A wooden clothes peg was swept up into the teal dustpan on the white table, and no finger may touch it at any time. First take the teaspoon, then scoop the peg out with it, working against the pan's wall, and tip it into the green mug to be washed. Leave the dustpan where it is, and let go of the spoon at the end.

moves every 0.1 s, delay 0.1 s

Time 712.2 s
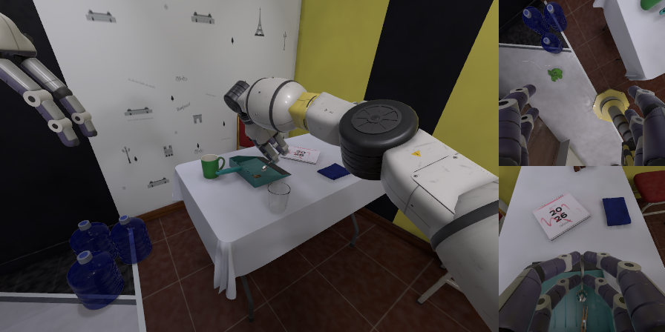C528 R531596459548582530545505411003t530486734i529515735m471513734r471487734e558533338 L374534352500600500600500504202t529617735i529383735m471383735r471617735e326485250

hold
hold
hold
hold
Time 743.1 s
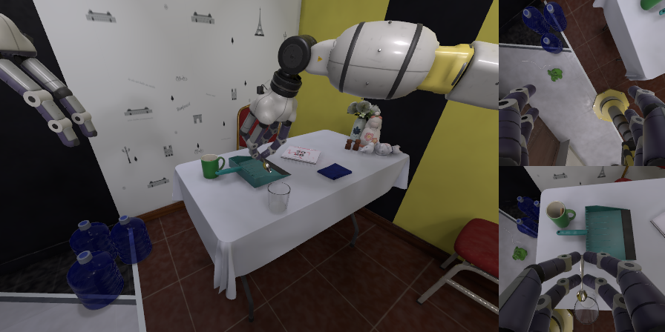C528 R506571418471591529583508556003t529486734i529515734m471513734r471487734e626511326 L374534352500600500600500504202t529617735i529383735m471383735r471617735e326486250

R504501489495483495500
R504501490496482495500
R504501490496482494500
R503500490496483494500
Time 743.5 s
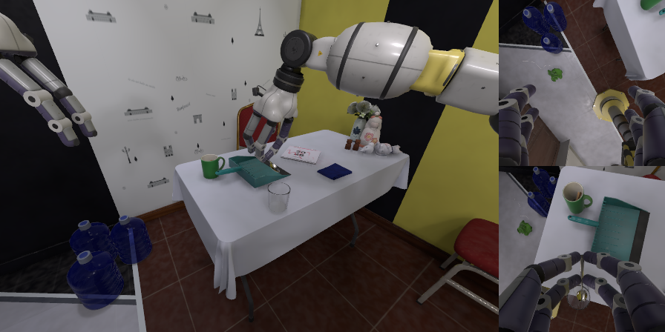C528 R508572413472595515565507576003t529486734i529515734m471513734r471487734e624515329 L374534352500600500600500504202t529617735i529383735m471383735r471617735e326486250

R503501489496483494500t501513494i500482492m500484493r500516493
R503501489497483494500
R503502490498483493500e485498503
R503502489498483493500e484496503
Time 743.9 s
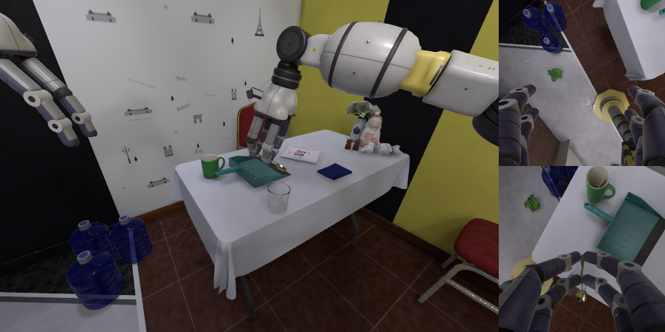C528 R509572407477597505543506590003t530486734i529515734m471513734r471487734e619516331 L374534352500600500600500504202t529617735i529383735m471383735r471617735e326486250

R503502488498482493500
R503502489499483493500
R502503489499482493500
R502502488500482493500
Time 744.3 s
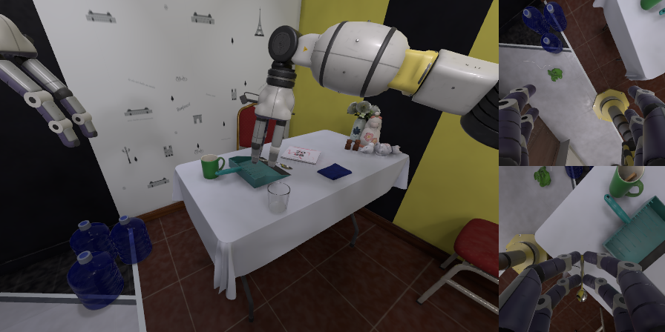C528 R511573402486599498517504598003t530486734i529515734m471513734r471487734e614516332 L374534352500600500600500504202t529617735i529383735m471383735r471617735e326486250

R503503488500483493500
R503504488500483493500
R502505488501482493500
R503505488502483494500e495494499
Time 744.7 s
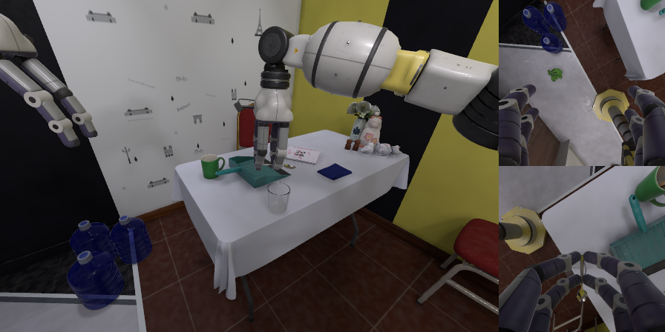C528 R513575397496600497490503599003t530486734i529515734m471513734r471487734e611516333 L374534352500600500600500504202t529617735i529383735m471383735r471617735e326486250

R503505488502483494500
R503507488502483494500
R503510488502483494500
R503512488502484495500
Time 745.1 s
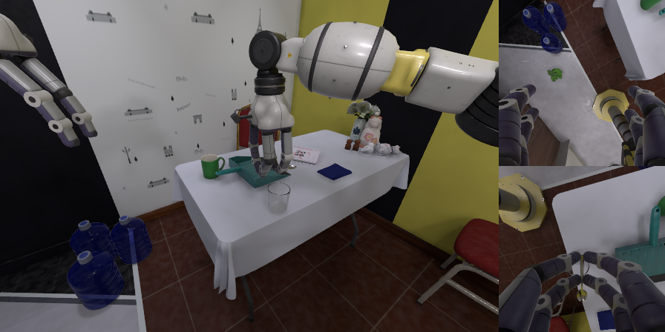C528 R514578392505600501464501593003t530486734i529515734m471513734r471487734e610514332 L374534352500600500600500504202t529617735i529383735m471383735r471617735e326486250

R503518488502484495500
R503524489502486496500
R502525491501488497500e508507501
R502520493501490498500e506504500
